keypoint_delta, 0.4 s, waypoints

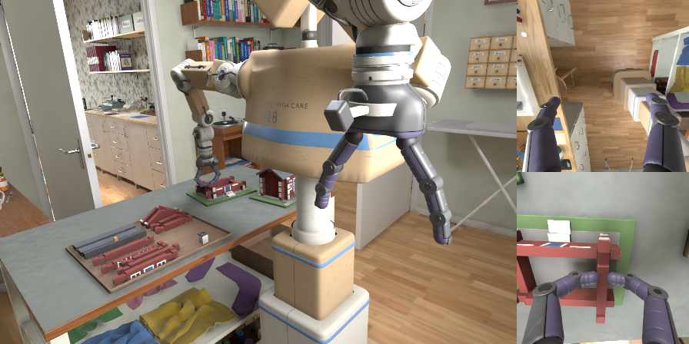R -246 513 1472, -1 100 2, -80 0 -59, 10, tips 0 -14 129, 0 13 130. L 127 176 383, 0 100 0, -71 0 71, 126, tips 0 75 146, 0 -74 147. Base. Camera 575, -2 30 95, 100 5 0

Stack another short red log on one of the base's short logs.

R500504498492500494508500506t500512493i500481488 L500500500500500500500500500 B500500500
